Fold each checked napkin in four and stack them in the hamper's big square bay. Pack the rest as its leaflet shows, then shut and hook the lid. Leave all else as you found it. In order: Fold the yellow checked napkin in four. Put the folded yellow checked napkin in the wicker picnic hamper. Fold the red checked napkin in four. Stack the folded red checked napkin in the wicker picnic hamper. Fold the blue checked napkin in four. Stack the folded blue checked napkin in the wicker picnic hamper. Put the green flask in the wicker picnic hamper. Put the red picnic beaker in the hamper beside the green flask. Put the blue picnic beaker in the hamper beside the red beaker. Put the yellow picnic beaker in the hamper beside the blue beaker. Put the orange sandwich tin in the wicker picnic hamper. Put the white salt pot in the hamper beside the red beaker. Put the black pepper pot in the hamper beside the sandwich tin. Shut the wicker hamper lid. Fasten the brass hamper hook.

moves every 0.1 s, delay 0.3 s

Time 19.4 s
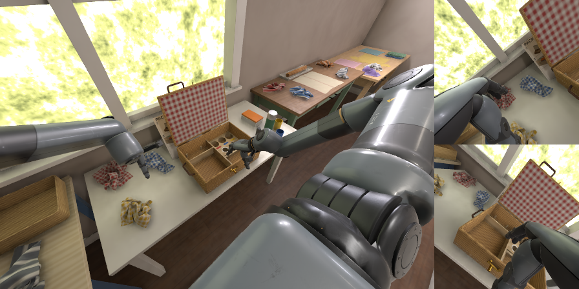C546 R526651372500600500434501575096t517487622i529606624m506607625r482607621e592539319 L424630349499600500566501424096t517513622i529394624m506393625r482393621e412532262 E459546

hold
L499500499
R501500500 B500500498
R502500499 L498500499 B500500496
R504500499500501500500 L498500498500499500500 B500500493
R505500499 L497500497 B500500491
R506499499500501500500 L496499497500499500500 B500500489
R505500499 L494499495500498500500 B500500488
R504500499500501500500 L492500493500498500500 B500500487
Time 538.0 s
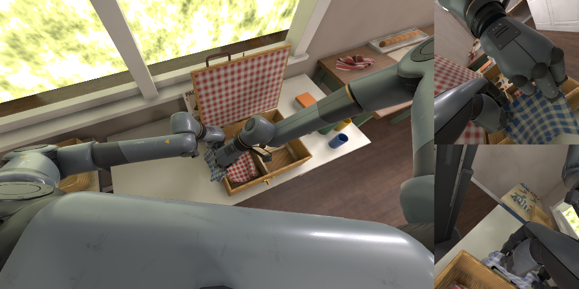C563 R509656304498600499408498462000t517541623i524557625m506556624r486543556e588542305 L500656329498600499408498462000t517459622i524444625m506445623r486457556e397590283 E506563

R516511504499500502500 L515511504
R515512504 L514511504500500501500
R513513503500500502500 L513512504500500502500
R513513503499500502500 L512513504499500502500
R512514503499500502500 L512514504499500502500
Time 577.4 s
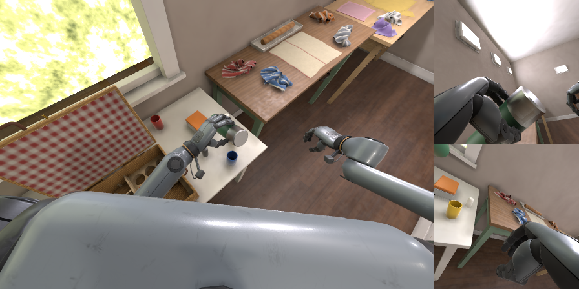C563 R597653329498600510481490598026t516525624i525568625m506568625r487540566e627562228 L509629331573555540478575438056t517490624i527417625m506418625r485421621e422614221 E506563

L479510498496496512500
L480508497495495512500
L479507497495494510500
L478507497495493509500e513495489
L476507497494492509500e508495491
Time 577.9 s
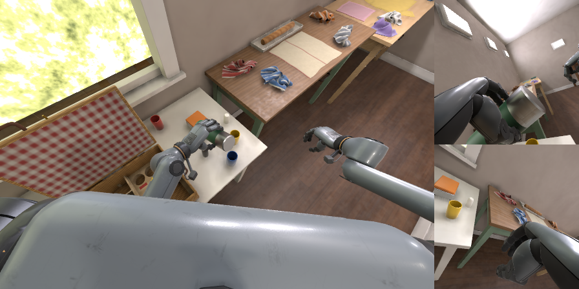C563 R597653329498600510481490598026t516525624i525568625m506568625r487540566e627562228 L497637330555574539466562429056t517490624i527417625m506418625r485421621e436612210 E506563

L475507497494492509500e503495493
L474505497495492509500e499496494
L474504496495492509500e498496494
L475502495495492509500e499497495
L475500495495491509500e501496494
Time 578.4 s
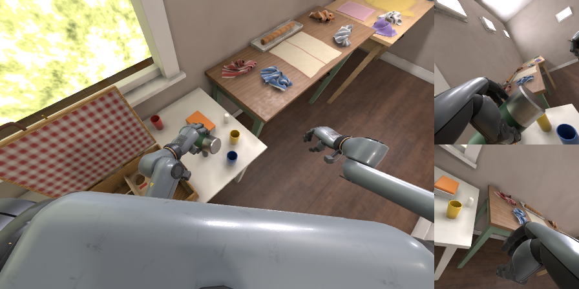C563 R597653329498600510481490598026t516525624i525568625m506568625r487540566e627562228 L484642328535587535466547419056t517490624i527417625m506418625r485422621e443610204 E506563

L475499494495490508500e503495493
L476500493495490507500t503474491i498520496m500514498r500504500e503495493
L475501493495490506500t501487495i499513497m500513498e501496494
L477500494496491506500t497518507i501493503m500498502r500502501e497496495
L487499497498495504500t497516508i500496503m500498502r500504501e497498497
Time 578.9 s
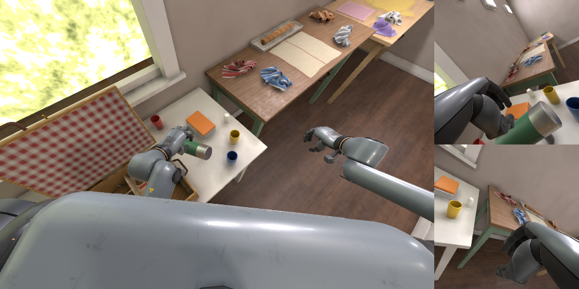C563 R597653329498600510481490598026t516525624i525568624m506568625r487540566e627562228 L469643325515594530474534409010t519459618i525436622m506428623r485424620e442607201 E506563

L496500499t498513506i500498502m500501502e499499499
Lt499501502m500504501r500505500
Lt500497500i500504500m500504500r500505500
Lt500496500i500504500m500505500r500505500
Lt500496500i500504500m500505500r500505500
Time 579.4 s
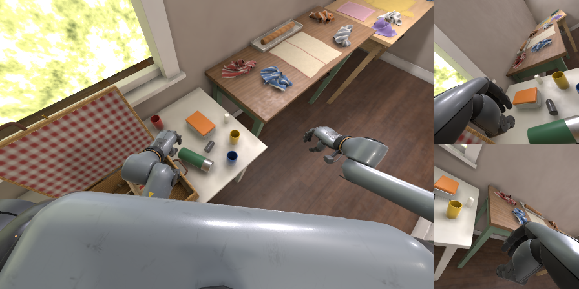C563 R597653329498600510480490598026t516525624i525568625m506568625r487540566e627562228 L460643323504596526483527405014t517467623i525437624m506434624r485430621e442606199 E506563

Li500504500m500505500r500506500
Lt500497500i500504500m500505500r500506500
Lt500497500i500504500m500505500r500506500
L501500501t500505500i500495500m500496500r500499500
L504501503499501500500t500512500i501489500m500489500r499492500e494505507
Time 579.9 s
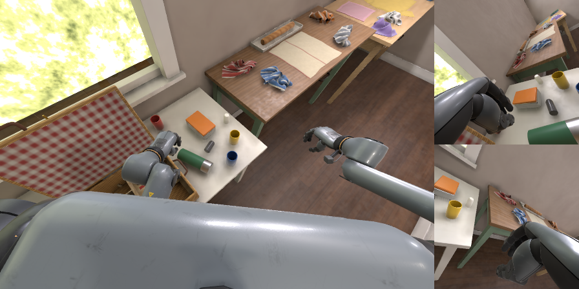C563 R597653329498600510480490598026t516525624i525568625m506568625r487540566e627562228 L460644323504596526483527405003t517462623i524443624m506442625r486438621e442606199 E506563

L507503506497503501500t500517500i502484500m500485500r499492499e487509513
L508504507497504501500t500518500i502482500m500487500r499489500e486509516
L508506507497503501500t500518500i502482500m500485500r499486500e487508516
L508508507497503501500t500518500i502482500m500483500r498481501e487508516
L508508506497503501500t500519500i502483500m500482500r498478500e486507516
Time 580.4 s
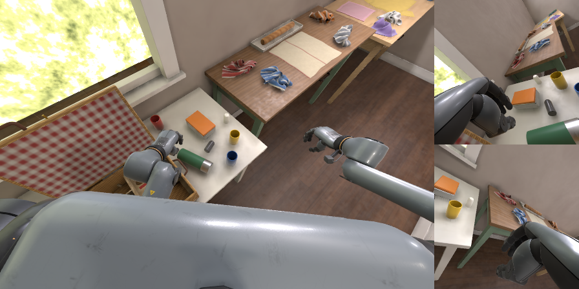C563 R597653329498600510481490598026t516525624i525568625m506568625r487540566e627562228 L461644324504597524481525405019t517471623i525435624m506435625r486435621e439608202 E506563

L508509506497503500500t500516500i501486500m500482500r498483500e486506516
L507511506497504500500i501491500r499489499e488505515
L506512505497504501500e492505514
L506512505497503501500
L505514504497503501500r500499500
